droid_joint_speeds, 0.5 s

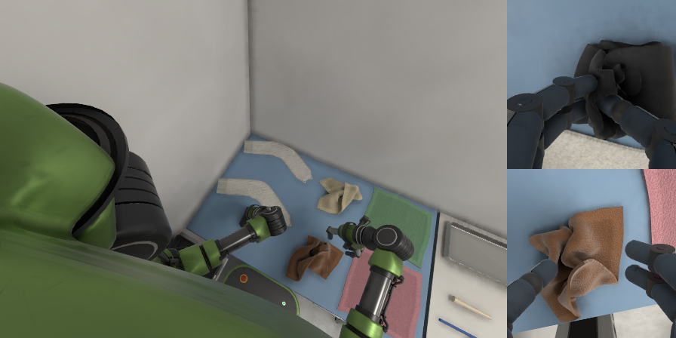R joints 2 -13 113 40 -92 103, 389 -160 932, 0 0 -100, -17 -98 0, 58, tips 0 -38 145, 12 37 146, -12 37 146. L joints -32 -16 99 -39 -95 -73, 328 148 837, 0 1 -100, 28 96 1, 0, tips 0 11 144, 12 -4 146, -12 -5 146. Torso joints 767. Base. Head 29 60. Camera 90 32 1757, 44 24 -86, 48 -88 0

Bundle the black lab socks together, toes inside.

[0.00, 0.00, 0.00, 0.00, 0.00, 0.00, 0.54, 0.000, 0.000, 0.000, 0.000, 0.000, 0.000, 0.000, 0.000, 0.000, 0.00, 0.00, 0.00, 0.00, 0.00, 0.00, 0.65, 0.000, 0.081, 0.024, 0.000, -0.068, 0.017, 0.000, -0.071, 0.018, 0.000, 0.000, 0.000, 0.000, 0.00, 0.00]
